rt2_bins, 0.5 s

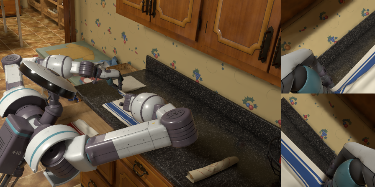R 736 -59 1020, 50 -12 -86, 85 25 46, 0, tips 20 49 154, 30 64 155, 6 60 154. L 728 320 1014, 45 -1 -89, -87 21 -44, 0, tips 17 -52 152, 31 -61 154, 5 -62 155. Base. Camera -306 -1171 1957, 55 68 -47, 79 -60 6

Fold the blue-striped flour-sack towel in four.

0 98 128 109 132 127 131 255 128 128 128 128 128 128 128 128 128 98 129 109 128 124 130 255 128 128 128 128 128 128 128 128 128 128 128 128
